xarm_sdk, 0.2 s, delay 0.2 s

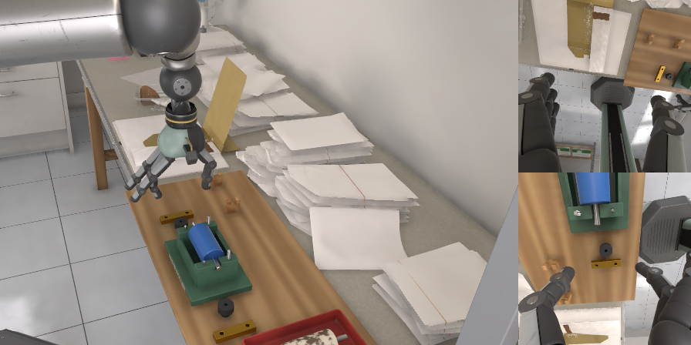R 495 -162 124, -1 -2 -100, -100 7 1, 85, tips 0 -52 145, 23 102 129, 0 51 147, -23 102 129. L 544 134 320, 0 0 -100, 0 -100 0, 126, tips 0 76 145, 23 -74 147, 0 -74 147, -23 -74 147. Base. Camera 174 -1005 726, 43 73 -53, 88 -48 6
right.set_servo_cartesian([494.5, -161.7, 123.9, 179.5, -0.9, -93.9])
right.set_gripper_position(571)
right.move_thumb(0.0, -51.8, 144.9)
right.move_index(23.0, 102.0, 129.4)
right.move_middle(0.0, 50.6, 146.7)
right.move_ring(-23.0, 102.4, 129.4)
left.set_servo_cartesian([543.9, 134.1, 320.1, -180.0, 0.1, 0.0])
left.set_gripper_position(850)
left.move_thumb(0.0, 75.7, 144.9)
left.move_index(23.0, -74.0, 146.6)
left.move_middle(0.0, -74.0, 146.6)
left.move_ring(-23.0, -74.0, 146.6)
base.move(0.0, 0.0, 0.0)

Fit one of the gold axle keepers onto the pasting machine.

right.set_servo_cartesian([495.2, -119.1, 96.4, 179.6, -0.7, -93.9])
right.set_gripper_position(581)
right.move_thumb(0.0, -52.8, 144.9)
right.move_index(23.0, 102.3, 129.5)
right.move_middle(0.0, 51.2, 146.6)
right.move_ring(-23.0, 102.4, 129.6)
left.set_servo_cartesian([543.8, 133.8, 320.3, -179.9, 0.1, 0.0])
base.move(-0.1, 0.1, 0.0)
